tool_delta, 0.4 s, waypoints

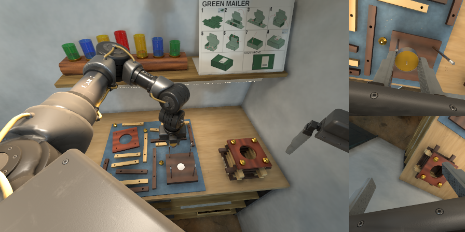R 319 294 137, 0 100 0, -73 0 68, 110. L -7 571 382, 1 99 14, 100 -2 8, 37. Base. Head 32 46. Camera 763, 0 72 70, 100 0 0

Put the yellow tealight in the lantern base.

R500500500 L451538493502484499498 B500500500
